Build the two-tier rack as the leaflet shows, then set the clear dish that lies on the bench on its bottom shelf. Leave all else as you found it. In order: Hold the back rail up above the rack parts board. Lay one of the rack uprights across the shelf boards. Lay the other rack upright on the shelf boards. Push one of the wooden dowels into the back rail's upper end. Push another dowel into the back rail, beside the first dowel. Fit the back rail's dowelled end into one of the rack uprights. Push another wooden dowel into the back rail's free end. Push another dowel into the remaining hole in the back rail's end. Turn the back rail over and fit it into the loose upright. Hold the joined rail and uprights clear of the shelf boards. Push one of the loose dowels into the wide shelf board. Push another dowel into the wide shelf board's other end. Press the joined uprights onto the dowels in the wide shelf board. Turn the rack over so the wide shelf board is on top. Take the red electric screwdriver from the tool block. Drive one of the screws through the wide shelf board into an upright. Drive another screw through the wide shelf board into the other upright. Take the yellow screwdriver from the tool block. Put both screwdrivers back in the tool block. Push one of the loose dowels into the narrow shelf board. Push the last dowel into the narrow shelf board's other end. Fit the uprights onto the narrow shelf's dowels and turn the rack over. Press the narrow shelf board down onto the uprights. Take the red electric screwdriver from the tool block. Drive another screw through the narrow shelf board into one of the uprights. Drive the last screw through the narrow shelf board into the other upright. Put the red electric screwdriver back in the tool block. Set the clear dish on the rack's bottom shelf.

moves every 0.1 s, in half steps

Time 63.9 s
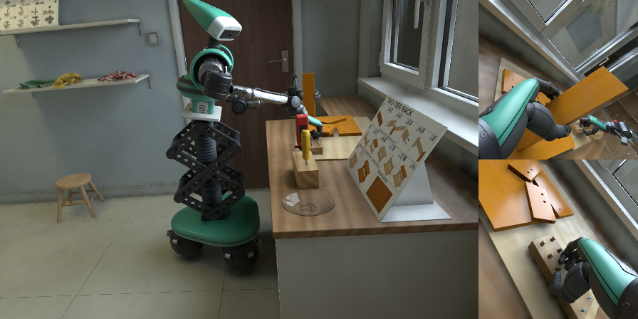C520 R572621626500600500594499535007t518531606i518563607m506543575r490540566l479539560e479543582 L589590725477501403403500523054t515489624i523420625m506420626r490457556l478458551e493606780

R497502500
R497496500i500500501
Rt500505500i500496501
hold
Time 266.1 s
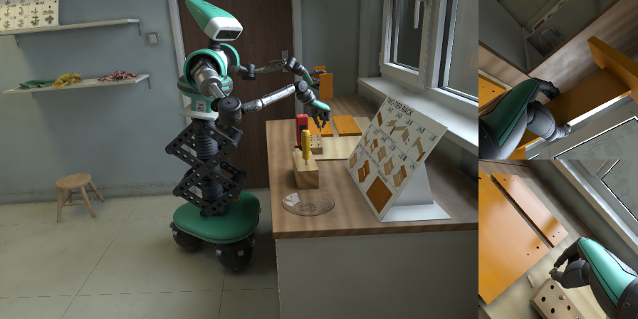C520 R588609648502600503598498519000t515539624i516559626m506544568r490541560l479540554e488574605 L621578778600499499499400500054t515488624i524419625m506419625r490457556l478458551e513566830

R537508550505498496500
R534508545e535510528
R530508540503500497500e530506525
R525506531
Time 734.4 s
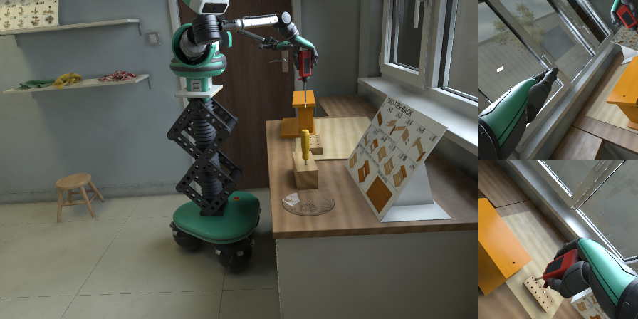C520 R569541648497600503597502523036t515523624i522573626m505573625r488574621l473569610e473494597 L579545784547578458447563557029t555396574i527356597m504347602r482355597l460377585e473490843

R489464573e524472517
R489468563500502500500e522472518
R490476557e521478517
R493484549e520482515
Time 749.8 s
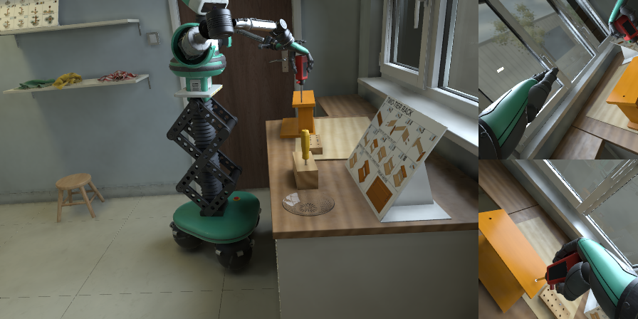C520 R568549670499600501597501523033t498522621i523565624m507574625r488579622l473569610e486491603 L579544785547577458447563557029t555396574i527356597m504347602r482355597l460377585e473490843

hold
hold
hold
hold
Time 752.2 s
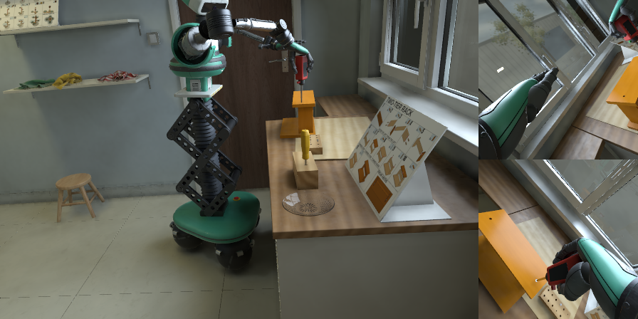C520 R568549671499600501597501523032t495521621i522563624m507573625r488580621l473569610e486491603 L579544785547577458447563557029t555396574i527356597m504347602r482355597l460377585e473490843

R501506494
R502482493
R501456489
R495442478t516549479i498476490
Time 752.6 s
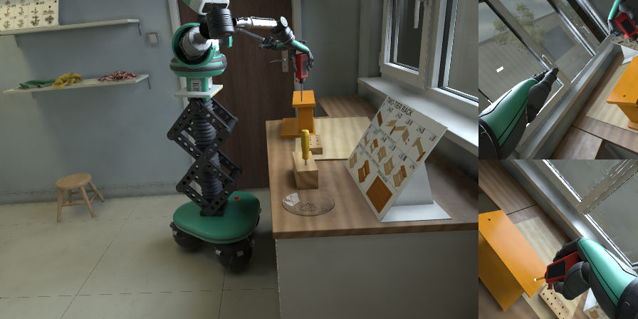C520 R569545669497600501598502521035t503522623i522568625m506574625r487578622l473569610e485490603 L580545784547578458447563557029t555396574i527356597m504347602r482355597l460377585e473490843

R480468447
R468508413500498500500t512548478i498474489e432526460
R464534388e415540455
R469540381500498500500t512548479e416546462
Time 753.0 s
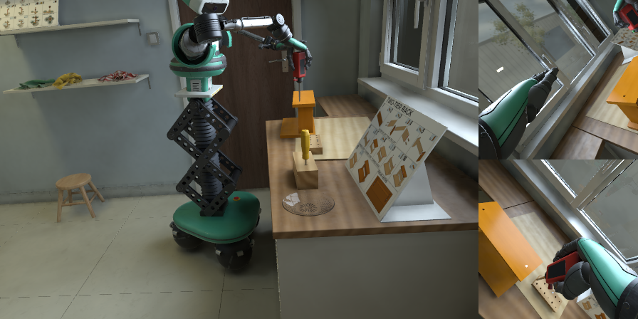C520 R563545653498600501598502522034t502522622i522568625m506574626r487578622l473569610e472495596 L579544785547577458447563557029t555396574i527356597m504347602r482355597l460377585e473490843

R481550390498496501500
R495558401498496501500t511547479i498475490
R508558414498496501500
R516556428
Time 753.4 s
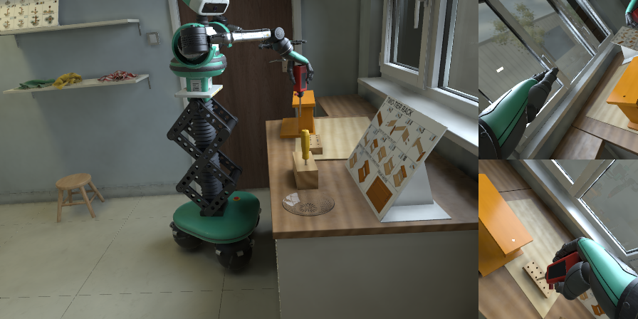C520 R561556631497600501597503524034t500522622i523567625m506574626r487579622l473569610e461503592 L579544784547578458447563557029t555396574i527356597m504347602r482355597l460377585e473490843

R533554455500498500500
R545552479500498500500t512547480
R542550495
R527548499497498500500e532496508
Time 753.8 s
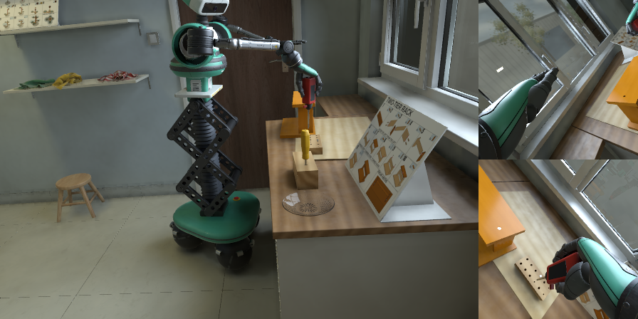C520 R569568625496600501597503526033t498522622i523566625m506574625r487579622l473569610e468505593 L579544784547578458447563557029t555396574i527356597m504347602r482355597l460377585e473490843

R511542501t512547480r502493499
R503532503
R498520501
Rt513547480i497478491
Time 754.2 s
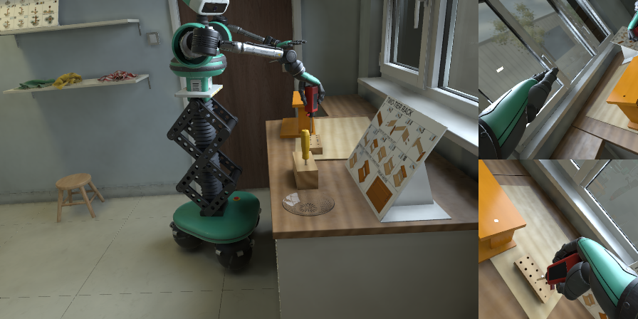C520 R570576625496600500596503527033t496522621i523565624m506574625r488580622l473569610e471505594 L579544784547578458447563557029t555396574i527356597m504347602r482355597l460377585e473490843

hold
hold
hold
R507500497502500499500
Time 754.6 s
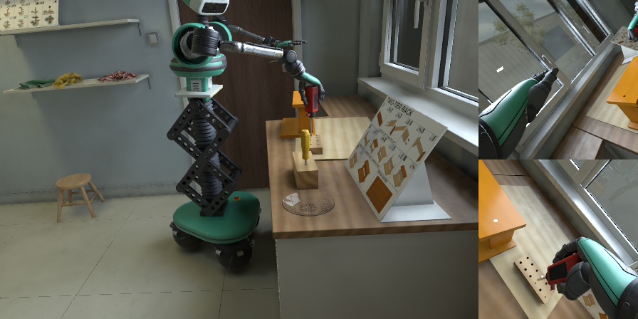C520 R570576625496600500596503527032t495522621i522565624m506574625r488580622l473569610e471505594 L579545784547578458447563557029t555396574i527356597m504347602r482355597l460377585e473490843

R517502492
R520504489502498499500
R520502489
R518502491
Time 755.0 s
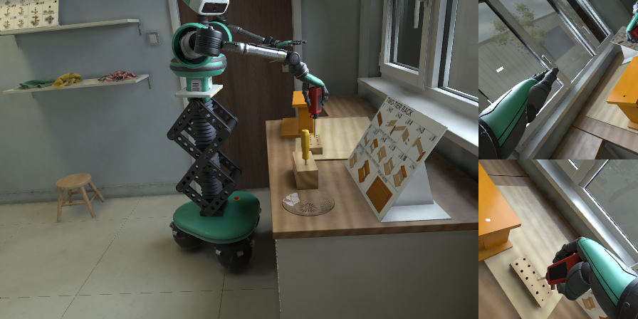C520 R574577623497600502596502527032t495522621i522565624m506574625r488580622l473569610e474506595 L579545784547578458447563557029t555396574i527356597m504347602r482355597l460377585e473490843

R517500492499498498500t513546481r501493499
R509506495
R503510497
R499512498500500500500
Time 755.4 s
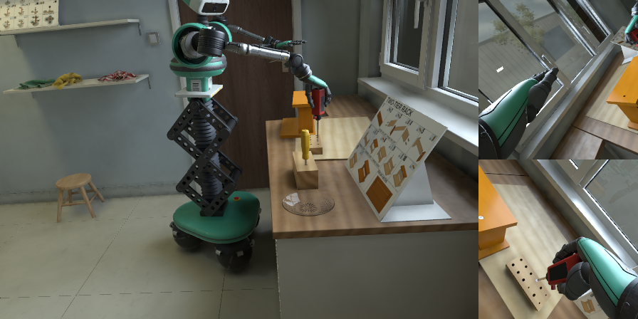C520 R577579622497600502596502528032t494522621i522564624m506574625r489580621l473569610e476506596 L579545784547578458447563557029t555396574i527356597m504347602r482355597l460377585e473490843

R500508500
R498506501
R498504501
R500504500
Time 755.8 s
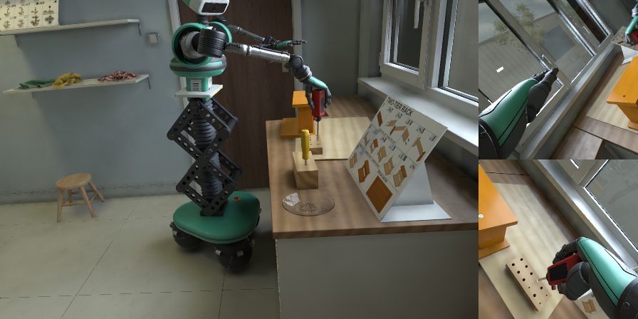C520 R577580622498600502596502528032t494522621i522564624m506574625r489580621l473569610e476507596 L579544784547578458447563557029t555396574i527356597m504347602r482355597l460377585e473490843

R500504500
R497504500
R496504498
R499504496t517546482i498480492
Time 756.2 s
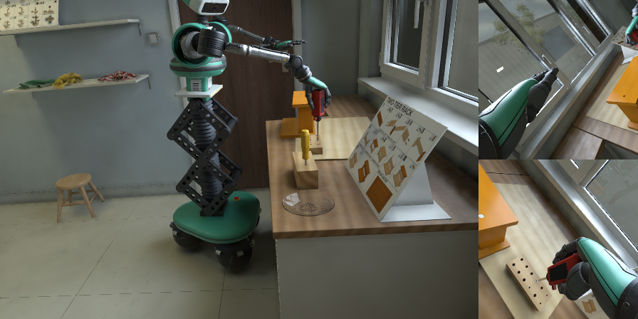C520 R576580622498600502596502528031t493523620i522564624m506574625r489581621l473569610e476507596 L579545784547578458447563557029t555396574i527356597m504347602r482355597l460377585e473490843

R502502496
R500496497
R500490500
R500478500
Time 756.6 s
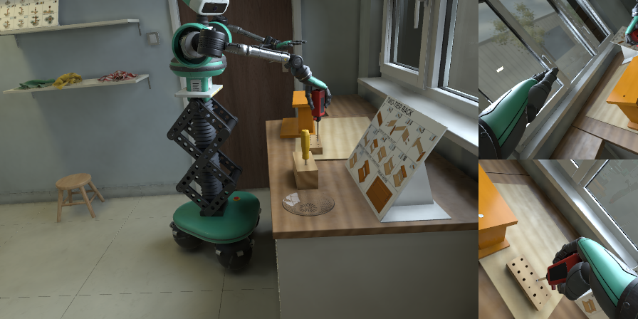C520 R576580621497600502596502528032t494522621i522564624m506574625r489581621l473569610e476507596 L579545784547578458447563557029t555396574i527356597m504347602r482355597l460377585e473490843

R500468500
R498462501
R500460503
R500460500e497482500
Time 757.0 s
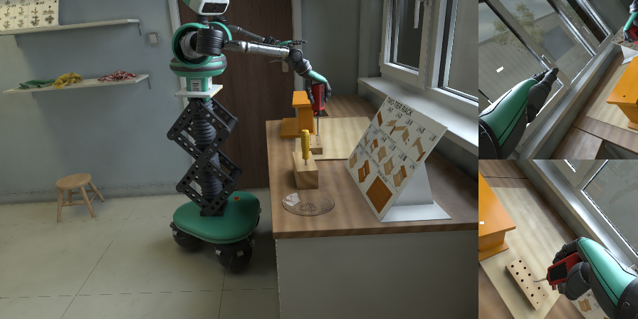C520 R576573622497600502596502528032t494523620i522564624m506574625r489581621l473569610e475505595 L579544784547578458447563557029t555396574i527356597m504347602r482355597l460377585e473490843

R500458500
R497446505
R493434513500498500500
R486422534500494500500
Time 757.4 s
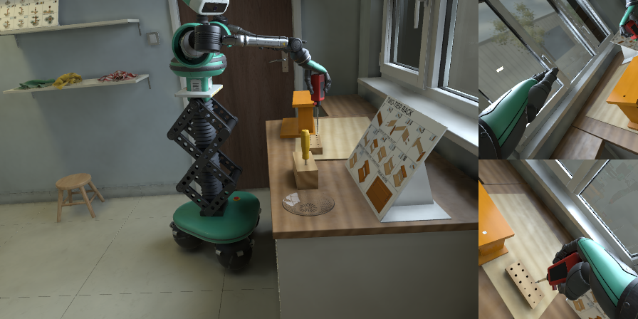C520 R576562623498600502596502529032t493523620i522564624m506574625r489581621l473569610e473502595 L579545784547578458447563557029t555396574i527356597m504347602r482355597l460377585e473490843

R478420556500490500500
R472420571500488500500
R470422578500488500500t518546482i498479491m499483494r500492499e498474504
R474428585500488500500e506470508
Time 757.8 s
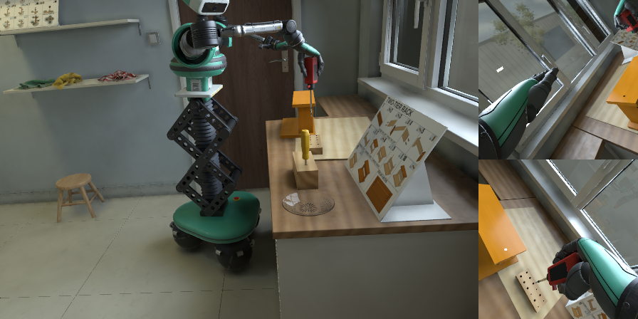C520 R571546636498600502593502536032t493523620i522564624m506574625r489581621l473569610e471498595 L579545784547578458447563557029t555396574i527356597m504347602r482355597l460377585e473490843

R481438595500488500500e521470514
R489452604501488502500e535468521
R495462609501488502500e545466528
R499468611500490500500e549466532
